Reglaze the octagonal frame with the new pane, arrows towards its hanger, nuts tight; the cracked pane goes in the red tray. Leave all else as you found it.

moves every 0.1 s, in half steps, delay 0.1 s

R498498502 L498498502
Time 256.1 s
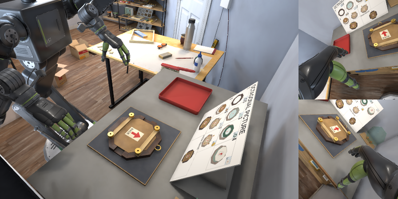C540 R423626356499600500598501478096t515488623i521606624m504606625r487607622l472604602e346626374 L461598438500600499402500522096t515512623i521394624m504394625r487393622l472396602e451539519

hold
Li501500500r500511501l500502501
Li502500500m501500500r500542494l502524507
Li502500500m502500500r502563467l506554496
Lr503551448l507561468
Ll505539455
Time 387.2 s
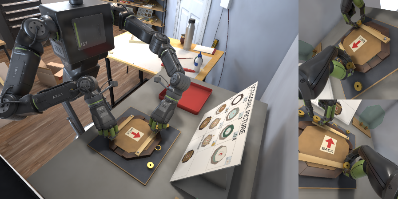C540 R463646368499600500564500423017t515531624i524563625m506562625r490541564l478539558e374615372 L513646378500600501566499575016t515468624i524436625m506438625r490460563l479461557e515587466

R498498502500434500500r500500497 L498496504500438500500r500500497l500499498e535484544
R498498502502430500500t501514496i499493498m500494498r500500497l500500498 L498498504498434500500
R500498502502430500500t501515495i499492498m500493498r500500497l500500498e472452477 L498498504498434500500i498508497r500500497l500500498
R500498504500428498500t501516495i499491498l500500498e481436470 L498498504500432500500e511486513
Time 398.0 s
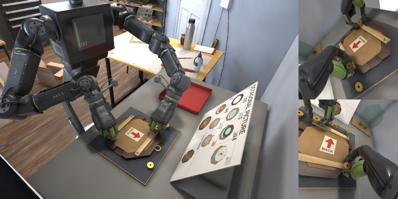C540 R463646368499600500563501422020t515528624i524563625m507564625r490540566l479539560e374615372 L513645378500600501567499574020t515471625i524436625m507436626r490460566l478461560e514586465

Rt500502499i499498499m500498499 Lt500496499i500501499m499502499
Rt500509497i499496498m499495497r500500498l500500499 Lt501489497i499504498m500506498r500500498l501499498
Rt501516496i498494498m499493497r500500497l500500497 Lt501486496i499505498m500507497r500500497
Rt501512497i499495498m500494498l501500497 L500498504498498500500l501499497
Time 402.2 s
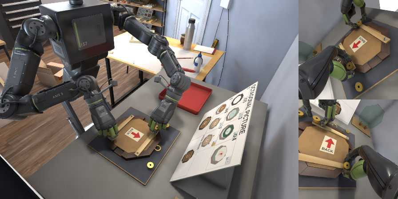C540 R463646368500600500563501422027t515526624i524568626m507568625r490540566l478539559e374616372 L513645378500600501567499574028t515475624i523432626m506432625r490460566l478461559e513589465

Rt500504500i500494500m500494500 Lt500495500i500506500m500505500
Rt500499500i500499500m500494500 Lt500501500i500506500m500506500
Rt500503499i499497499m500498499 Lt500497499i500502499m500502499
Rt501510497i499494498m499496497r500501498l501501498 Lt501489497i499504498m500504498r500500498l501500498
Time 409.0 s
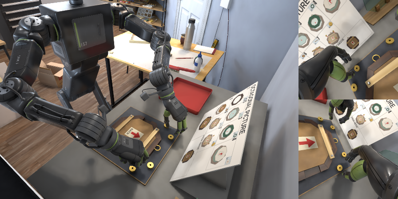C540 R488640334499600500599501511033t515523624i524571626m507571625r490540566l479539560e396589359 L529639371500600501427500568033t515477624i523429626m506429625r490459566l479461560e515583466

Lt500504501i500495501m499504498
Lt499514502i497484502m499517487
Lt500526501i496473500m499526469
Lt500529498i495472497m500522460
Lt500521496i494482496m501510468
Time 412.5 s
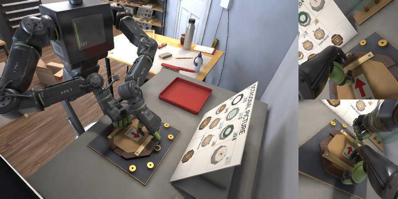C540 R472648382499600500583501444020t516521607i517568607m506543574r490540566l479539559e382603364 L504647363500600500416500555019t517478606i517431608m506457574r490460566l479462560e499587453

R500498504t500504499i500496499m500500499r500500499l500500499 Lt501498500i500501500m500500501r499500500l500499500
Rt500501500i500499500m501500500r499500500l500499500 Lt500498499i500503499m500499500r500500499
R500510502t501502500i500501500 L500508502t500500501i500498501m500500501r500500501
R500532502m500500501r500500501 L500532502
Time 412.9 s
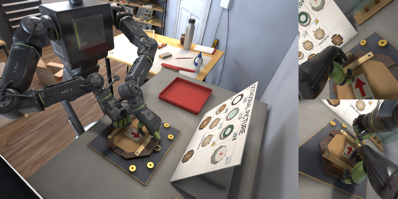C540 R472648383499600500583501444017t516524606i517567607m506544574r490540565l479540559e382603364 L504647364500600500416500555015t517475606i517433607m506457574r490460566l478461559e499587453

R500540502 L498542504
R500524504 L500524504
hold
hold
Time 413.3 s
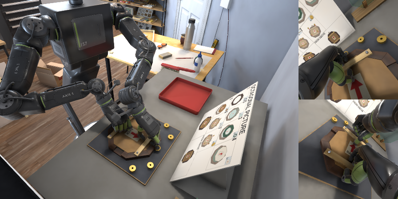C540 R472654382499600500583500444016t517525606i517568607m506544574r490540566l479539560e381605365 L503653363500600500416500555015t517475607i518432607m506457575r490460566l478460560e497590452

hold
Rt500504501i500496501 Lt500495500i500505501
hold
Rt500504500i500496501 Li500505500
R498502504t500503500i500495501 Li500505500
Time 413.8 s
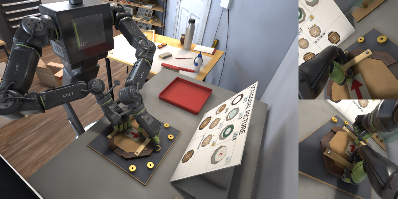C540 R472654382500600500583500444014t517527606i517567607m506544574r490540566l479539560e381605365 L504653363501600500416501555012t517473607i518434608m506457575r490460566l478460560e497591452

Lt500498500i500505500
Rt500499500i501495500
Rt500496500i501495500 Lt500501500i500501500r500500499
Rt500499500i500499500 Lt500499499i500502499m500500498r500500498l501500498
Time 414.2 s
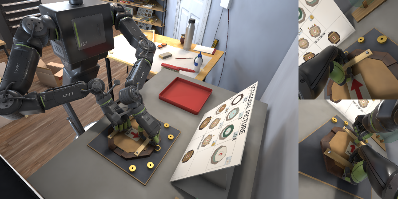C540 R472654382500600500583500444008t517530607i518562608m506544574r490540566l479539560e381605365 L504653363501600500416501555006t517470607i518439608m506457574r490460566l478460560e497591452

Rt500502499i500499499m500500499r500500499l500501499 Lt501498498m500500497r500500497
Rt500505499i500498499m500500497r500500497l501500497 Lt501496499i501504499m500500497r500500497l501500497
R498500504 Lm500500497r500500497
R498496504i500496499m500500497r500500497l501500497 L498496504m500500497r500500497l500500498
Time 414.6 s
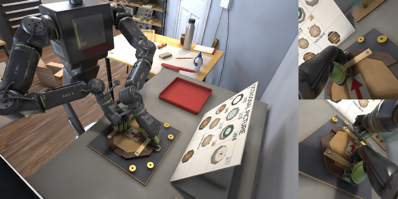C540 R472654383500600500583500444007t517530606i518560607m506544573r490540565l479539559e381606365 L504653363501600500416501555006t518469606i518440607m506457572r490460564l479460557e497591452

R498490502t501503499m500500497r500500497l501500497 L498490504m500500497r500500497l500500498
R500484502i501495498m500500497r500500497 L500482504m500500497r500500497l500500498
R500478502t500502499m500500497r500500497l500500498 L500476504e505484494
R500476504 L500476504m500500497r500499498l500499498
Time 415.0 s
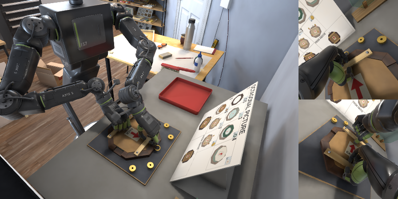C540 R472653382499600500583501444006t518531606i518560608m506544569r490540561l479539555e381605365 L503652363500600500416500555005t518468606i518439608m506457568r490460560l479460555e498590453

R500474502m500500497r500501498l500501498 L500476504
R500476502 L502476504
R500480502e503486492 L500480502m500499499r499499499l500499499
Rm500501499r499501499l500501499
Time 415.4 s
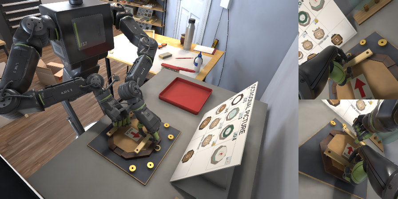C540 R472648382499600500583501444006t518532607i518560608m506544566r491540559l479540553e382603364 L504647364500600500416500555005t518468607i518439608m506457565r490459558l479459553e500587453

hold
L500496504
Rr500501499
hold
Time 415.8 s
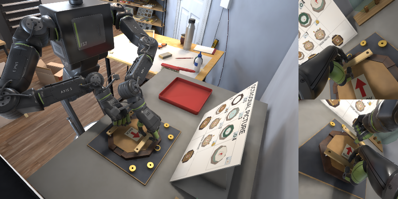C540 R472647382499600500583501444006t518532607i518560608m506545565r490541558l479541552e382602363 L503646363500600500416500555006t518468607i518439608m506456565r490458558l478458552e500586452

R495498493500502500500 L502498518500504500500
R485496470500508500500 L507498549500514500500
R474496445500516500500 L511498582500524500500
R464496426500522500500 L513496606500532500500e592498598
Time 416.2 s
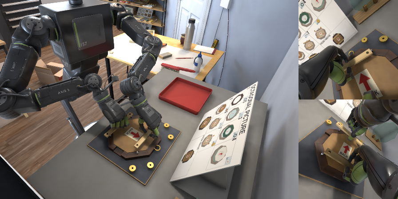C540 R470647378499600500581501441006t518532607i518560608m506545565r490542557l479541552e380601363 L504646370501600500420501561006t518468607i518439608m506456565r490458558l478458552e505587457

R459496417500524500500 L513496620500536500500e589492612
R455496411500526500500 L513498624502538500500e577492621
R456498409500526500500 L513498624502538502500e563490623
R456496409498526500500 L509498622502538502500e551486626
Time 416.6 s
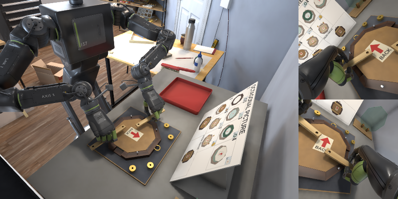C540 R461647359499600501569501427006t518532607i518560608m506545565r490542557l479541552e369596362 L508645394501600500439501579006t518468607i518439608m506456565r490458558l478458552e524586480

R464496408498530500500 L497496620502544500500e539482625
R474496405500540500500 L471496618502554500500e526482617
R490500406500550500500 L448498609500560502500e515480606
R506508410498560500500 L433500603500564502500e506478591
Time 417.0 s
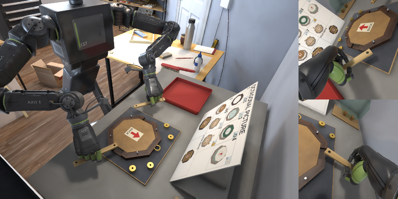C540 R453647339499600501547501412006t518532607i518560608m506545565r490542557l479541552e364593362 L505645419502600500470501595006t518468607i518439608m506456565r490458558l478458552e533583506

R513528431498552500500 L436516588502556502500e501486568
R512550463498532500500 L455548560502540502500e496510540
R505560488 L474568533500522502500e492528517
R500552500 L488562515500510500500
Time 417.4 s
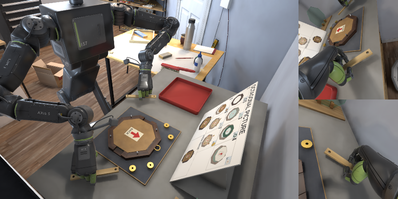C540 R455655326499600501518501402006t518532607i518560608m506545565r490542557l479541552e374597362 L494652434501600500504500600006t518468607i518439608m506456565r490458558l478458552e533581521

R498532502498500500500 L495540506
L498520504
hold
hold
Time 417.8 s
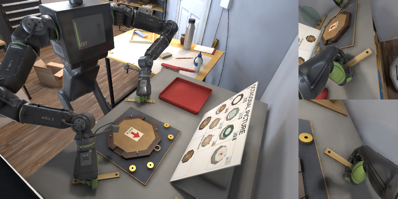C540 R455661326499600500518500402006t518532607i518560608m506545565r490542557l479541552e375601363 L493660435501600500507500600006t518468607i518439608m506456565r490458558l478458552e532586522

hold
Le498508502
L500498500e491528511
Le484542516
Le482546522
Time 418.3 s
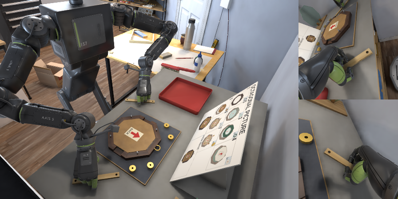C540 R455661326499600500518500402006t518532607i518560608m506545565r490542557l479541552e375601363 L493660435501600500507500600006t518468607i519439608m506456565r490458558l478458552e531589523

Le480546520
Le478546520
Lt499498499i501505497e476544518
Le472546515
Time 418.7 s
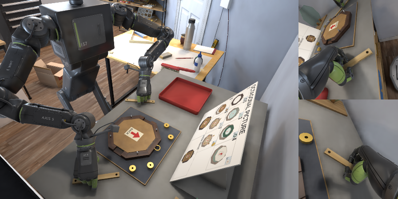C540 R455661326499600500518500402006t518532607i518560608m506545565r490542557l479541552e375601363 L493660435501600501507499600006t518468607i518439608m506456565r490458558l478458552e527599528

L498498500e472546515
Le470544513
hold
L500498502
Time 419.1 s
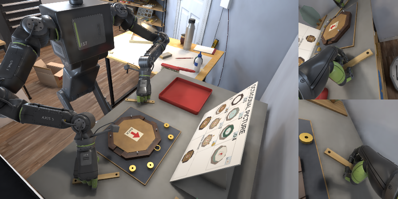C540 R455661326499600500518500402006t518532607i518560608m506545565r490542557l479541552e375601363 L493660435501600501507499600006t517468607i519439608m506456565r490458558l478458552e521608531

hold
hold
Rt499501499i501496498 Lt500499499i500504498
Ri500499500 Li500501500
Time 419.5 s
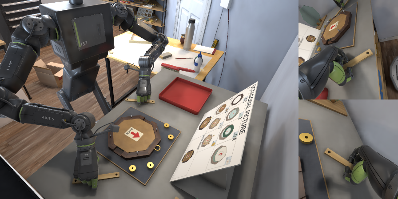C540 R455661326499600500518500402006t518532607i518560608m506545565r490542557l479541552e375601363 L493660435501600501507499600006t517468607i519439608m506456565r490458558l478458552e521609531

Rt500499500i500501500 Lt500501500i500499500
Rt500497500i499503500 Lt500504500i500497500
Rt500494502i499505500 Lt500506501i500495499
Rt499488499i498516500m500499504r500499504l500499503 Lt498513499i498485499m500501504r500500502l500501502
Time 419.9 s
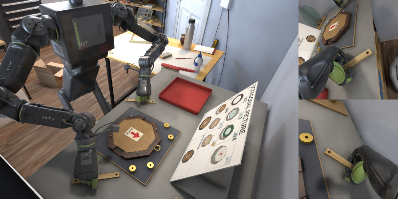C540 R455661326499600500518500402009t517529607i518562608m506545565r490542557l479541552e375601363 L493660435501600501507499600009t518471607i518437608m506456565r490458558l478458552e521609531

Rt497487501i498517499m500499507 Lt498510500i498488500m500500506l501502505
Rt497487500m500499507 L500498502m500501507r500501506l500501504
Rt499497500i499506500m500500505r500500502l501498503 Lt500502500m500500505l500500503
Rt501500499i500499500r500500502l501498503 Lm500500504r500501505l500500502
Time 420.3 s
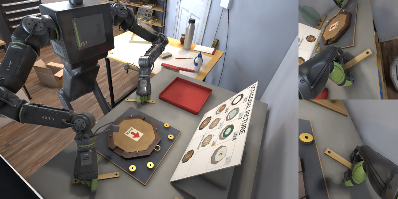C540 R455661326499600500519500402030t515516607i516579607m506543572r490541561l478540555e375601363 L493660435501600501507499600026t516482607i516425608m506457571r490459562l478460556e521609531

R500500502i501496501r500500502 Lr500500502
Rm500500501r500500502l500500502 Lr500500502
Rt500502500i500498500r500500503l500501502 Ll501500501
Rt500505499i500496499m500500498r500500499l500501499
R500494502m500500497r500500497l501501498 L500494502
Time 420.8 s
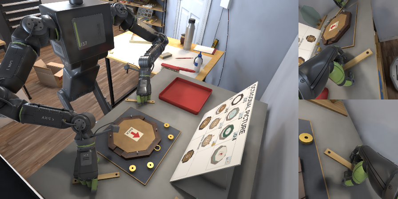C540 R455661326499600500518500402027t516518606i516576607m506544574r490541564l479538559e375601363 L493660435501600501507499600026t516482606i516424608m506456574r490460566l478460558e521609531

R500462504500496500500t501499500i500500501m500500501r500500501l500500501 L498478502l500501501
R503430508500488498500t500497501r500500502l500500502 L498458498
R514432524499456494500t500497501 L501444486496504502500
R522456539497422490500r500500502 L504442466494510501500
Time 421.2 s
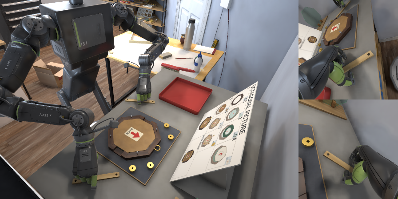C540 R456654327500600500522500403025t516520606i516575608m506543574r490541565l479539559e374598362 L493655435501600501507499600026t516482606i516424608m506456574r490460566l478461559e522607530

R527476547498404486500e446466496 L508460445492518503500
R529488547498402486500e458466496 L510478429490522503500
R526494541497412488500e479470494 L509490431490520503500
R522496537499424488500e492478495 L509494439490518503500
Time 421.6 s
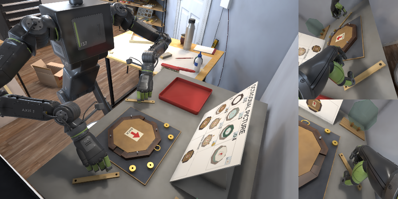C540 R462648336508600501576495435026t516519607i516575608m506544574r490540566l479539559e364591361 L495647424499600495518505598026t516482606i516424608m506456574r490460566l478461560e524605522

R520494534499430488500 L508494445490518503500
R521494532499432488500 L508494449490516503500
R521496532499432490500 L508496449490516503500
R522494535497430490500 L510496447490516503500
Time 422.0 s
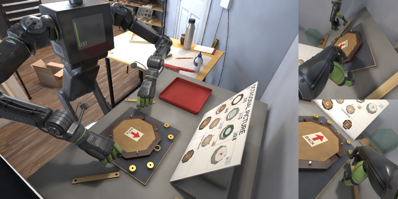C540 R467648343513599506598488483026t516519607i516575608m506544574r490541566l479539559e364588360 L496646410495599489531512594026t516482606i516424608m506456574r490460566l478461560e525605512

R526494539497420488500e559552508 L509496439490518503500
R530494543498410486500e585556511 L509496431488520503500
R531498548500406486500e606536509 L509500433488520503500
R530498543497412488500 L510508445490518503500
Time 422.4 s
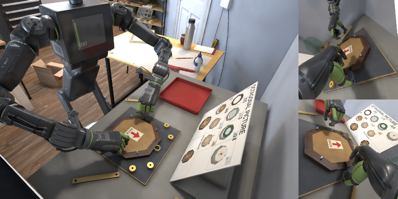C540 R472647349516598513593481531026t516519607i516575608m506544574r490541566l479539559e376597361 L497646398491598483542519589026t516482606i516424608m506456574r490460566l478461560e523606500

R522514537497432492500 L506518466494512501500
R513526526499458494500 L501522486
R505522513498482498500 L498514500498500500500
R500506504498494500500 L498504502498500500500
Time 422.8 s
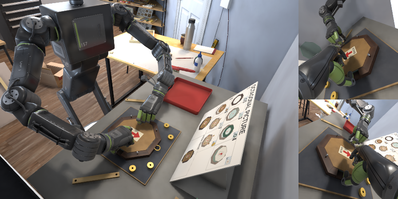C540 R477650358515597521559474577026t516519607i516575608m506544574r490541566l479539559e395600363 L499649388487597479551525583026t516482606i516424608m506456574r490460566l478461560e519607491

R498498502
hold
hold
R500506504 L498506504
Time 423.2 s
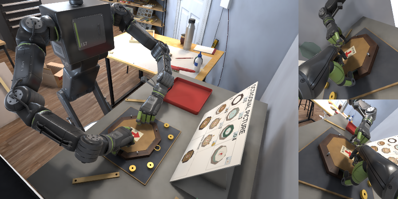C540 R477651358514597521556474578026t516519607i516575608m506544574r490541566l479539559e396600363 L498650387487597479551525582026t516482606i516424608m506456574r490460566l478461560e519608491

R499514506 L496514504
R499516506 L496516504
R499512506 L498514502
R500508504 L498508500
